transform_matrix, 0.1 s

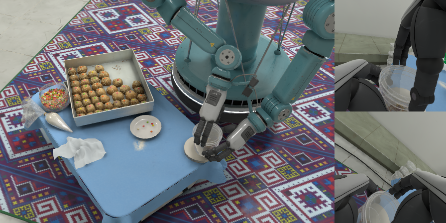R 434 -13 92, 2 0 -100, 97 -26 2, 83, tips 15 -2 125, 21 96 125, 5 97 125. L 435 -4 40, -3 -78 -62, -100 3 0, 67, tips 14 -6 125, 21 -89 125, 4 -87 125. Camera 1102 39 851, -67 -18 -72, -28 96 2
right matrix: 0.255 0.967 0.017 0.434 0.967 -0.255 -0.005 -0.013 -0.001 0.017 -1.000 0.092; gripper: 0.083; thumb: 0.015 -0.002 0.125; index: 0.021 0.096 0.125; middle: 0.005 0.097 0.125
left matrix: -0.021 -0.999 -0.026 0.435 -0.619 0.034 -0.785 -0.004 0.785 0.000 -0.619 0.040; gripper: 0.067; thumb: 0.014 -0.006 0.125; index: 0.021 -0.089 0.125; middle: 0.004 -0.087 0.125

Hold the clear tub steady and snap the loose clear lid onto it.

right matrix: 0.255 0.967 0.017 0.435 0.967 -0.255 -0.005 -0.013 -0.001 0.017 -1.000 0.091; gripper: 0.068; thumb: 0.014 0.005 0.126; index: 0.021 0.092 0.126; middle: 0.005 0.094 0.125
left matrix: -0.022 -0.999 -0.026 0.435 -0.619 0.034 -0.785 -0.003 0.785 -0.001 -0.619 0.040; gripper: 0.052; thumb: 0.014 -0.015 0.125; index: 0.021 -0.080 0.125; middle: 0.004 -0.086 0.125
